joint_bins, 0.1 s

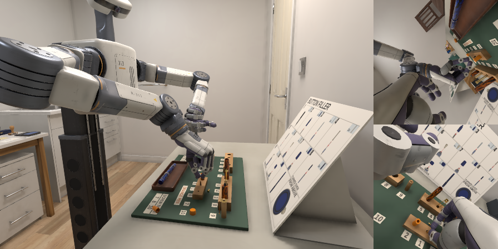R joints 73 65 -100 127 31 -63 80, 471 -238 856, 0 0 -100, 100 0 0, 0, tips 15 38 122, 17 53 123, 6 43 70, -10 40 62, -21 40 56. L joints 80 29 -115 111 96 26 -115, 477 -120 980, 77 -64 0, 64 77 0, 30, tips 15 -24 124, 24 -69 126, 6 -69 125, -10 -40 66, -22 -39 60. Torso joints 694. Base. Camera 570 -825 1121, -22 96 -18, 97 22 -3

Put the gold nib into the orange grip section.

128 128 128 128 128 128 128 13 128 128 128 128 128 128 128 128 128 128 128 128 128 128 128 128 128 128 128 128 128 128 80 128 128 128 128 128 128 128 128 128 128 128 128 128 128 128 128 128 128 128
